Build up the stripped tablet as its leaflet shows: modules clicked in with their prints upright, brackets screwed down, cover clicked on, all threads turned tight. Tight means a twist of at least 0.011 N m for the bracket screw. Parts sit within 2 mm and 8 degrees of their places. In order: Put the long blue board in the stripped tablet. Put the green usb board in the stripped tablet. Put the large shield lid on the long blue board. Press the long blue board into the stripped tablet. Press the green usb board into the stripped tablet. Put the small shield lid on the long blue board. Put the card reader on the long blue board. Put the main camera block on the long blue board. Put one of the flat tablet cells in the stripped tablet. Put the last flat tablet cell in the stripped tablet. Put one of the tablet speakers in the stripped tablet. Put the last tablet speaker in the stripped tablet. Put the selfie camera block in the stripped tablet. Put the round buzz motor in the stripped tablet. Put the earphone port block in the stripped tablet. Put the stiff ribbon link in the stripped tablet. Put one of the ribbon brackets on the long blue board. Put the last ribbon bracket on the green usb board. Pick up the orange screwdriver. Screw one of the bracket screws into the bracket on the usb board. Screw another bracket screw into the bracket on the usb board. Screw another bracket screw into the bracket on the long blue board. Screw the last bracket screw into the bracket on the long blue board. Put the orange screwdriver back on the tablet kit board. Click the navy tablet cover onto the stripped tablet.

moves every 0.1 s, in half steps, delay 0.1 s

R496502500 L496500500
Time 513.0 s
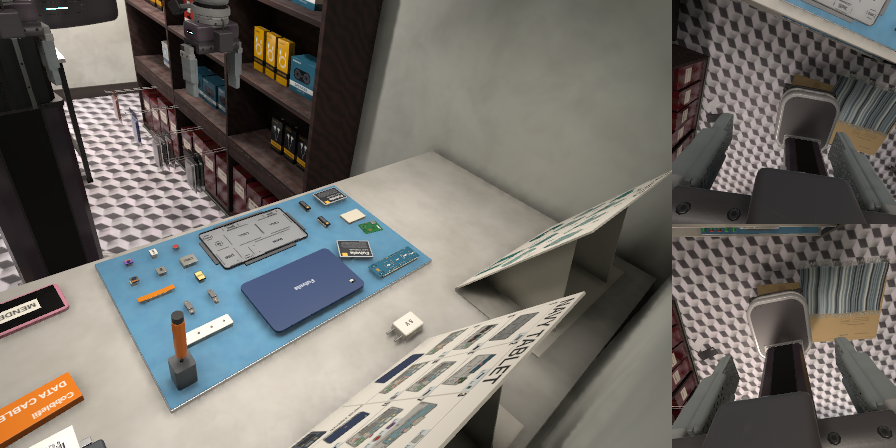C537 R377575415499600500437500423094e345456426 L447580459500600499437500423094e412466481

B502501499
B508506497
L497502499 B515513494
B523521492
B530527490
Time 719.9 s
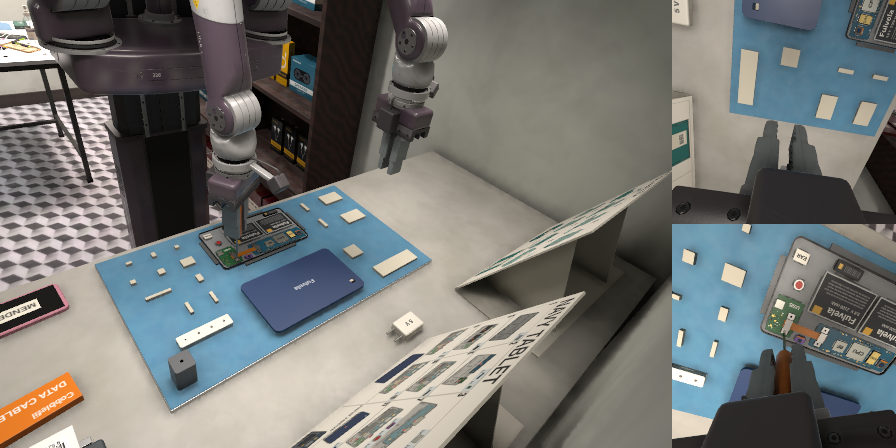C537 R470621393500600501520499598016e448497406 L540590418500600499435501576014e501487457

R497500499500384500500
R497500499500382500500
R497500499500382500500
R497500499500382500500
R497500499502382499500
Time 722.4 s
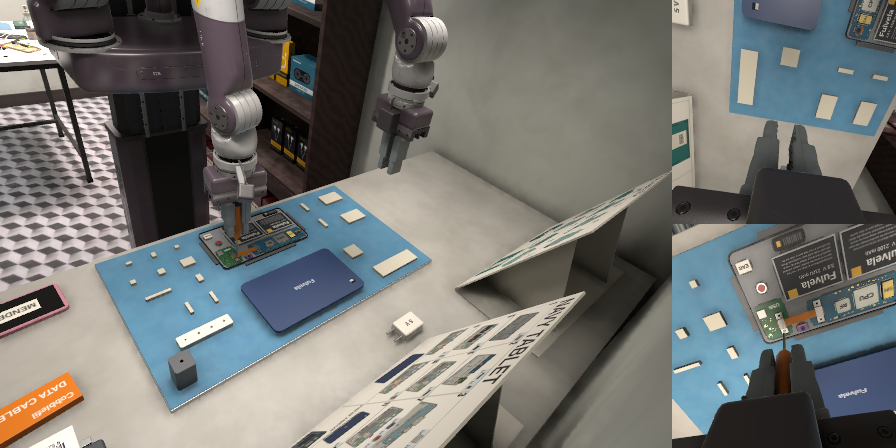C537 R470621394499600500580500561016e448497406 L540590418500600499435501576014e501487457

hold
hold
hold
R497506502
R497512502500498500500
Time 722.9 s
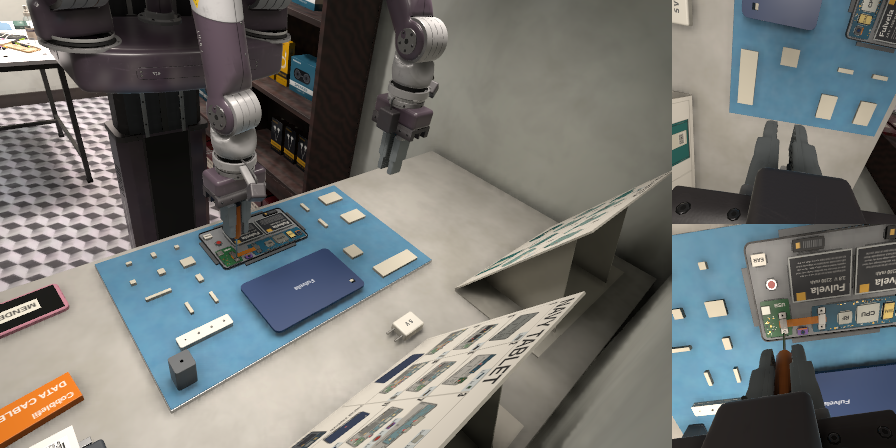C537 R470621394500600501573499569016e448497406 L540590418500600499435501576014e501487457

hold
R497504499499508498500
R497504499499550498500
R498504501500594500500
R500504500500614500500
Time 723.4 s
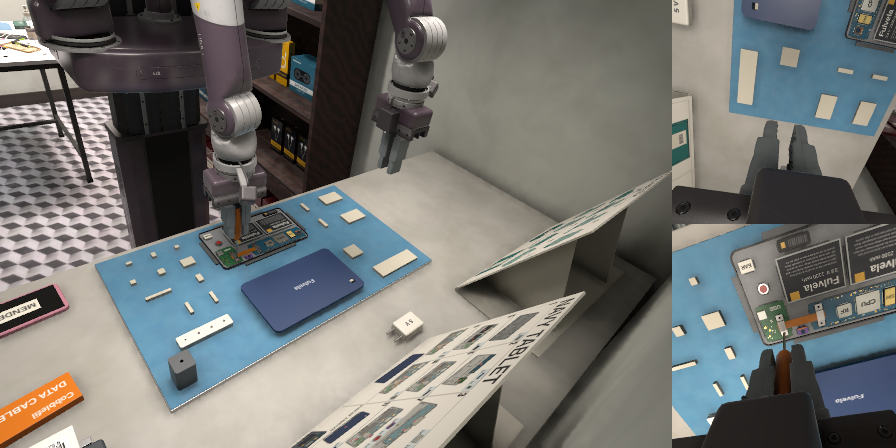C537 R470622394500600501587500549016e449498406 L540590418501600499435501576014e501487457

R499504498500620500500
R497504499499620498500
R497504499499620498500
R497504499500620500500
R496504498501620502500
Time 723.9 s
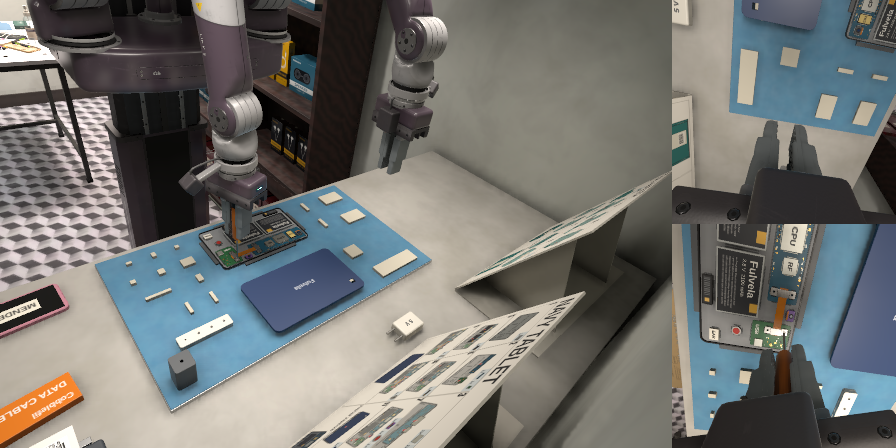C537 R471622394500600500582500443016e449498406 L540590418501600499435501576014e501487457

R496504498500618500500
R496504498500620500500
R496504498500620500500
R494504499500620500500
R494504499500618500500
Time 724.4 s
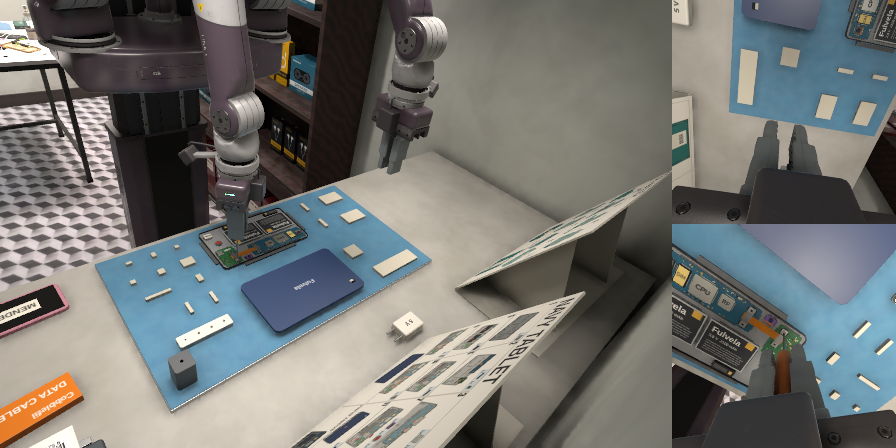C537 R471622393499600500484500401016e449499406 L540590418501600499435501576014e501487457

R494504499500620500500
R494504499500618500500
R493504500500620500500
R493504500500620500500
R493504500500620500500
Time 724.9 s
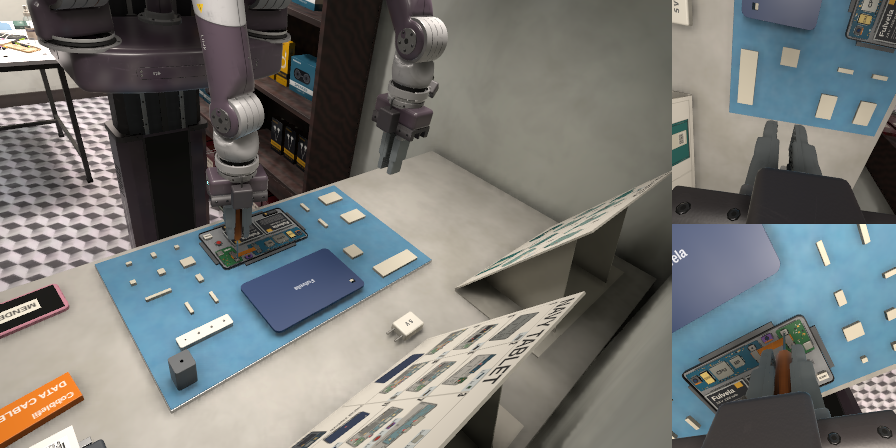C537 R471622393499600500404499472016e449499406 L540590418500600499435501576014e501487457

R493504500500618500500
R493504500500620500500
R494504502500620500500
R494504502500620500500
R494504502500620500500
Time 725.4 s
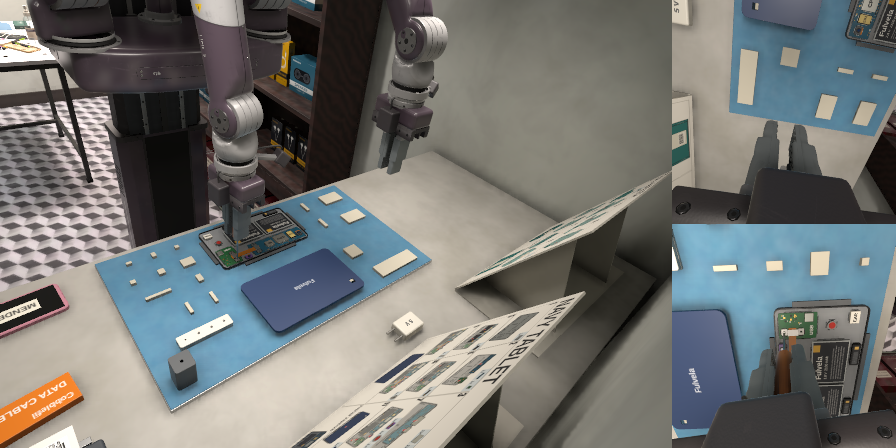C537 R470622393499600500433499574016e448499406 L540590418501600499435501576014e501487457

R494504502500620500500
R495504503500620500500
R495502503500612500500
R494498502500570500500
R496494500500518500500
